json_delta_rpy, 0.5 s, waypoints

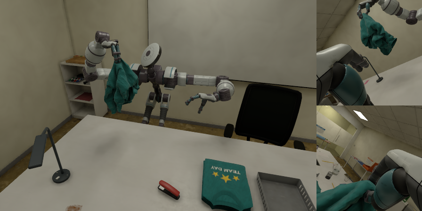R 756 -54 689, 40 41 -82, 58 59 57, 1, tips 23 50 151, 29 72 155, 6 72 155. L 603 473 335, 30 -57 -76, -34 68 -65, 119, tips 22 14 152, 30 -130 154, 6 -130 154. Base. Camera 1900 528 1051, -85 -22 -49, -26 97 1

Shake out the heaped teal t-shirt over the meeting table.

{"right": {"position": {"x": -1.4, "y": -0.2, "z": 93.9}, "rotation": {"roll": 0.1, "pitch": 0.4, "yaw": 0.4}, "grip": 0.00, "thumb": {"thumb_x": 2.1, "thumb_y": 25.9, "thumb_z": -11.3}, "index": {"index_x": 0.4, "index_y": -22.9, "index_z": -10.0}, "middle": {"middle_x": 0.3, "middle_y": -12.3, "middle_z": -6.3}}, "left": {"position": {"x": -0.4, "y": 0.0, "z": 0.3}}, "base": {"forward": 0.3, "left": -0.3, "turn_left": 0.0}}
